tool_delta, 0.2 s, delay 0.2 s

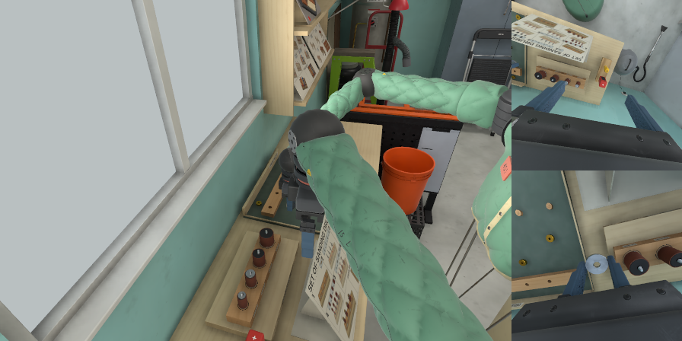R 84 856 938, 0 100 0, -31 0 -95, 39. L 80 475 447, 0 100 0, -26 0 -97, 110. Base. Camera 1058, -4 59 81, 100 6 0

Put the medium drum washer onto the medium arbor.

R463590492500500500492 L500501500 B500500500
